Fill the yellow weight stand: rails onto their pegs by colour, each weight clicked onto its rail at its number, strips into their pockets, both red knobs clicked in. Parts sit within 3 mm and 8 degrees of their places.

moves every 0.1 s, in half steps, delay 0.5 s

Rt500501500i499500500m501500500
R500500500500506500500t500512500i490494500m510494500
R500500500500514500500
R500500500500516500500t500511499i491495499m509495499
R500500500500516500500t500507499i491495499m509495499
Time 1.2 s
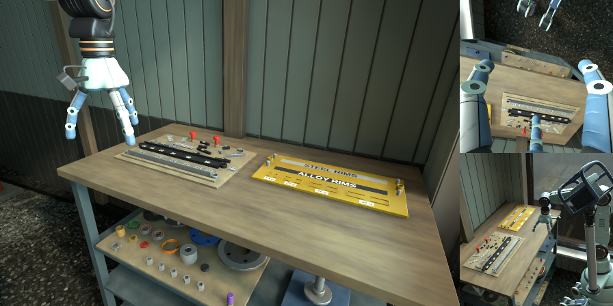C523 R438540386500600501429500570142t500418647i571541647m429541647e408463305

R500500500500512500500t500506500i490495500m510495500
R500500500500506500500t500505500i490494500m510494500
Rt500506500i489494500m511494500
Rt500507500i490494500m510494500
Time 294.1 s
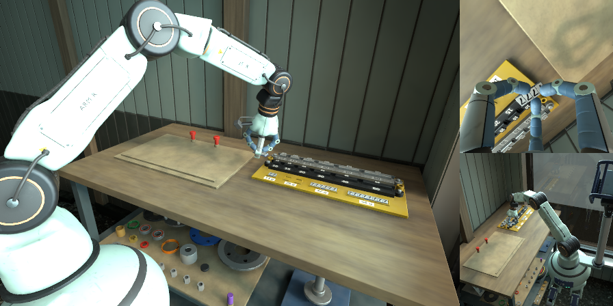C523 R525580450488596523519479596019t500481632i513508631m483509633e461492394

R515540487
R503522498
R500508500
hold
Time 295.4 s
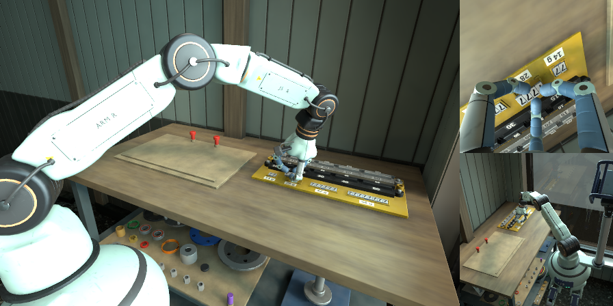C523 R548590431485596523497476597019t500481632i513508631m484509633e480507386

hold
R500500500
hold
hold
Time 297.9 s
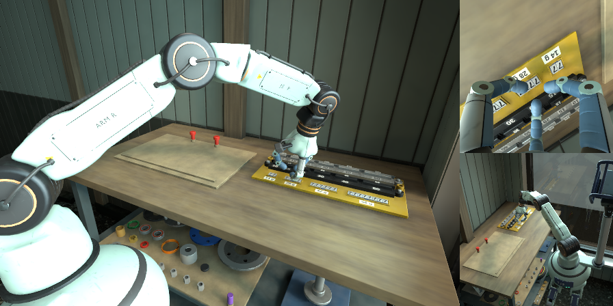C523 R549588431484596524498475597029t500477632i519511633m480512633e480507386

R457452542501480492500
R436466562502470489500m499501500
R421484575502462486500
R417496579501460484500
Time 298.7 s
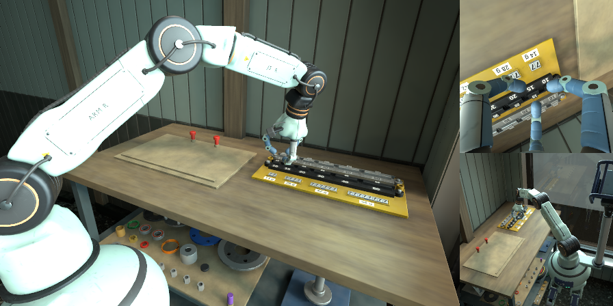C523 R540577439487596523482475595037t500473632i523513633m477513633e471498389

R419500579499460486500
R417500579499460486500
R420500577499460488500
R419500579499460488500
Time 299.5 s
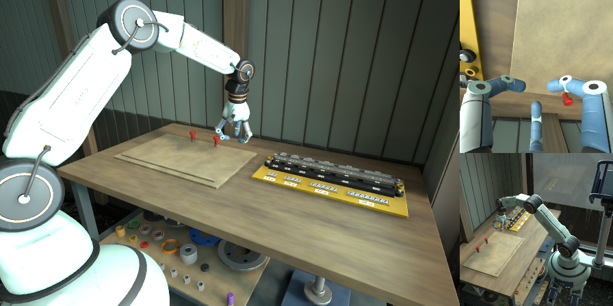C523 R505577472496598518428484567038t500473632i523514633m477514633e446490405

R420502577497460490500
R426506572496464491500
R440514560496470491500
R458522541498478494500
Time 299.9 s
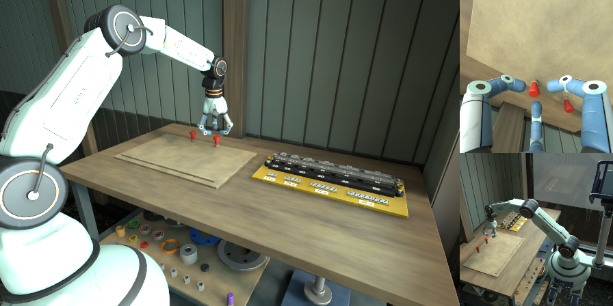C523 R485577491501599516408495538038t500473632i523514633m477514633e436493413

R475524523500488497500
R493516510
R500506503500498500500
hold
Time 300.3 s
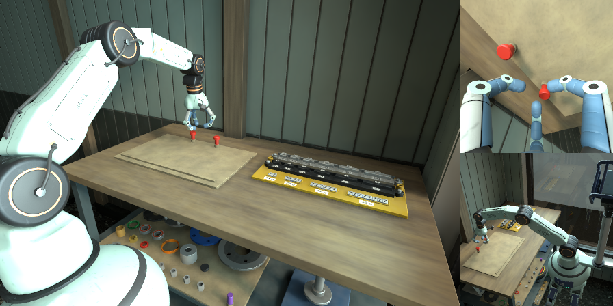C523 R469577506505599513401503512038t500473632i523514633m477514633e429501422

hold
hold
R503514500501502502500
R503528500
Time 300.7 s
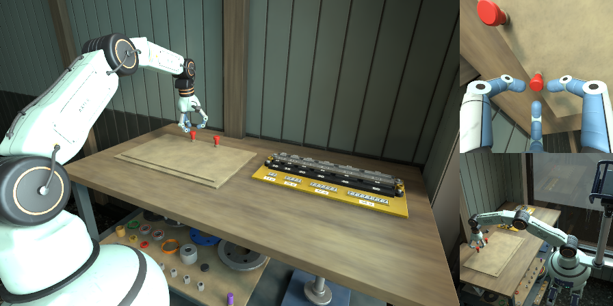C523 R461582514507599512400508498038t500473632i523514633m477514633e426506426

R503530500
R501520502
R500512500
hold
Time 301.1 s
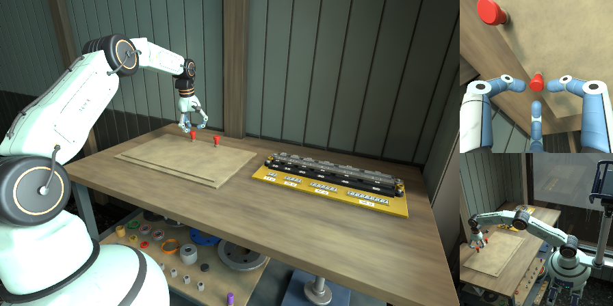C523 R461582514507599512400508497038t500473632i523514633m477514633e426506426

hold
hold
Rt500506500i496497500m504497500
hold
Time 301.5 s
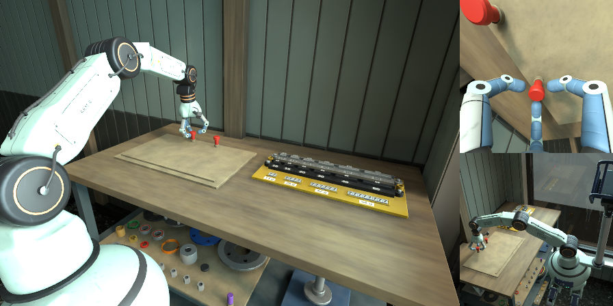C523 R462587514507599513400507498038t500473632i523514633m477514633e427508427

Ri496497500m504497500
Rt500503500i495498500m505497500
Rt500502500i495498500m505498500
Rt500503500i495498500m505498500
Rt500503500i500499500m501500500
Rt500500499i497498498m503498498
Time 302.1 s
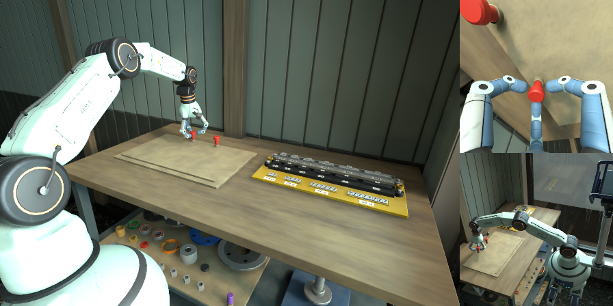C523 R462588514507599513400507498031t500477632i521512633m479512633e427508427

Rt500501498i496497496m505497496
Ri495498497
R500490500i496498498m504498498
R500470500
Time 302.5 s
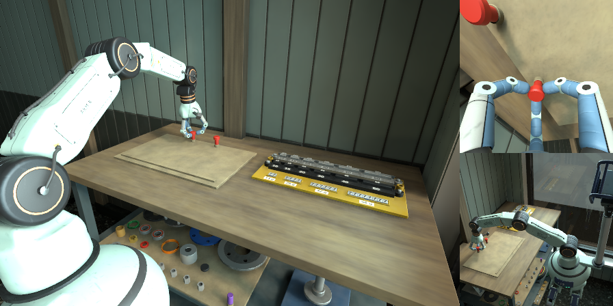C523 R462588514507599513400507498023t500480633i517510633m483510633e427508427

R508450494
R523434483i496499498
R548438467
R575462450
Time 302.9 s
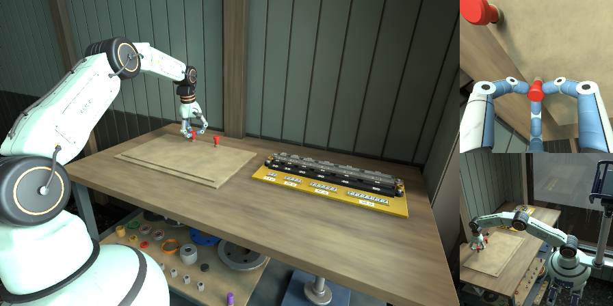C523 R462588514507599513400507498022t500480632i517509632m484509632e427508427

R591484438
R594496435
R594498433
R596500434
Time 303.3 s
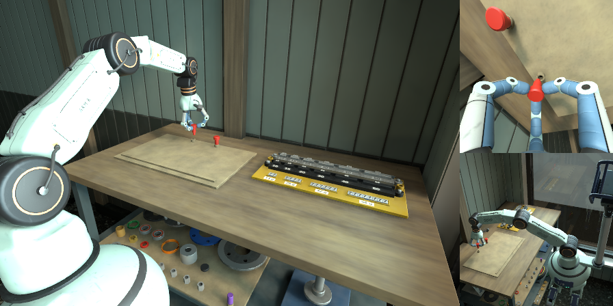C523 R464578513507599513400507498022t500480632i517509632m484509633e428505425

R594500435
R594502435
R593502434
R594502433
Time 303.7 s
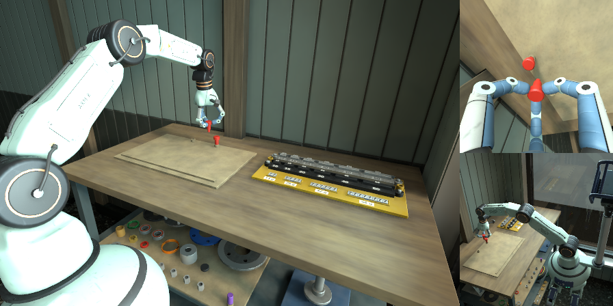C523 R482573500506599513400507498022t500480632i516509632m484509633e435499418

R594500435500500500500
R596502434
R586508441
R576520449
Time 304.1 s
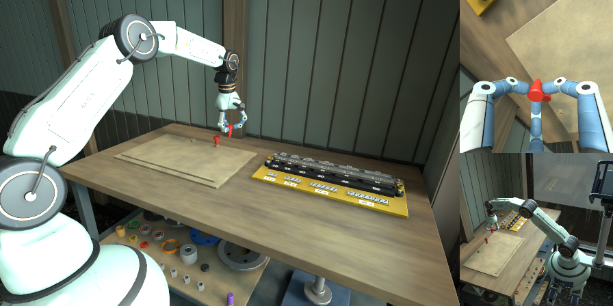C523 R503573486506599513400507498022t500480632i516509632m484509633e445497412

R556530461
R530536480
R511528492
R503512498
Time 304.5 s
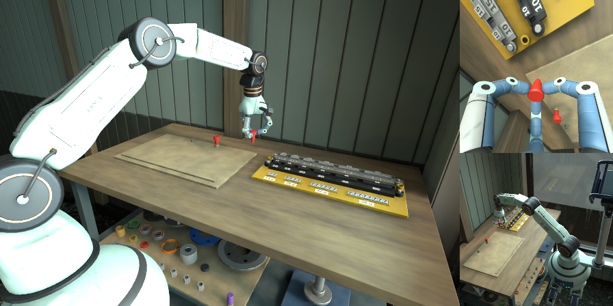C523 R522573473506599513400506498022t500480632i516509632m484509633e457499406

R500502500
hold
hold
hold
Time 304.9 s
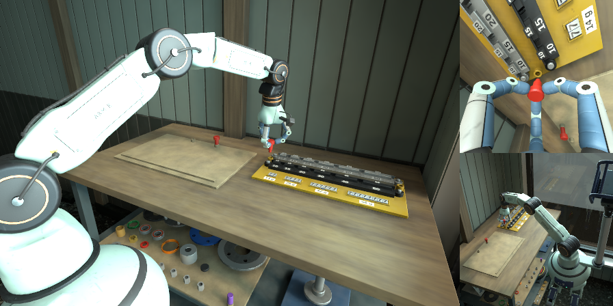C523 R537579463506599513400506498022t500480632i516509632m484509633e465504404

R500508503494500499500
R501516504492500499500
R501520504494500499500
R501518502
R500516500
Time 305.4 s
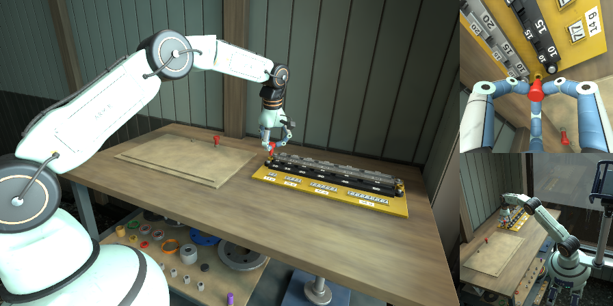C523 R538581463506599513400507498022t500480632i516509632m484509633e465505404

R500514500
R500508500
hold
hold
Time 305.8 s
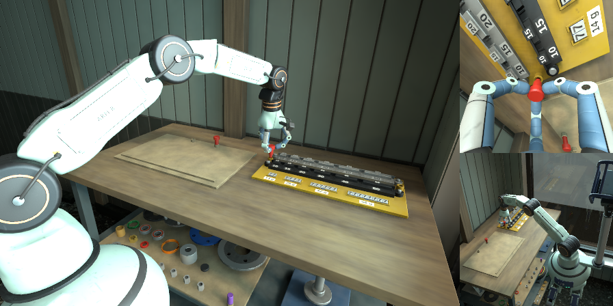C523 R538583464507599509400507498022t500480632i516509632m484509633e466507406

hold
hold
Rt500501500i498499499m502499499
Rt500501500i499500500m501500500
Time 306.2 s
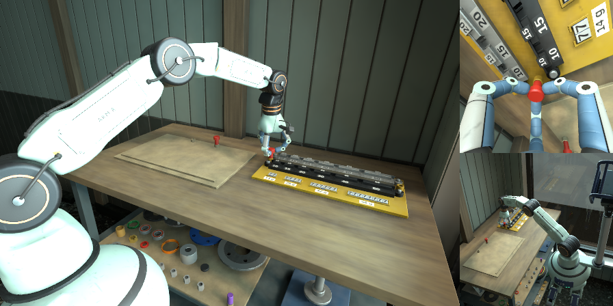C523 R538586464507599509400507498022t500480632i516509632m484509632e466508406

Rt500498500i502501500m498501500
Rt500495500i504502500m496502500
Rt500492501i507504500m493504500
Rt500495500m494504500
Rt500497500m496503500
Ri501501500
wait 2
R500492500
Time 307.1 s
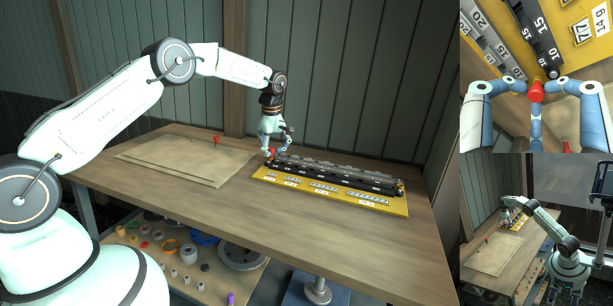C523 R538586464507599509400507498033t500474632i521512632m479511633e466508406

R500480500
R501474502497500502500
R501476502490500507500
R501482502489500508500
R502490499489500508500
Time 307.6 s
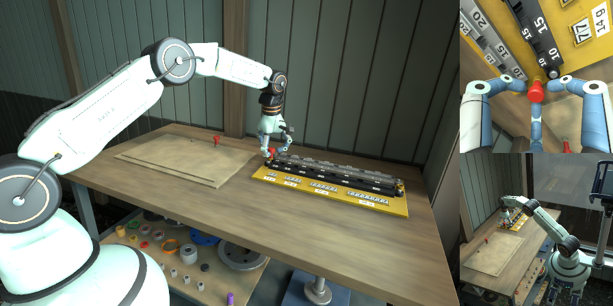C523 R538586464507599509400507498039t500472632i523514633m476514633e466508406

R499496498493500508500t500506501i496497500m504498500
R500502500
R500504500i496498500m504498500
Rt500503500i495498500m504497500
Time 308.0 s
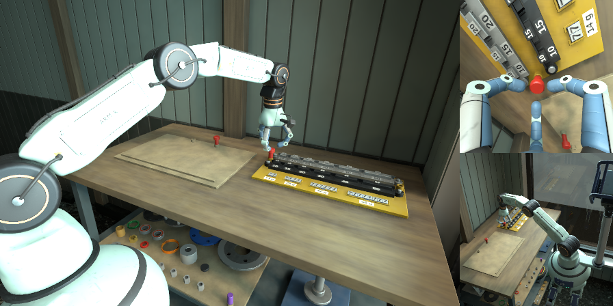C523 R538581464505600505400505498039t500472632i523514633m476514633e468510406

R500504500t500503500i496498500m504497500
Ri496497500m504497500
R500504500t500503500i496497500m505498500
R500504500t500504500i496497500m505498500
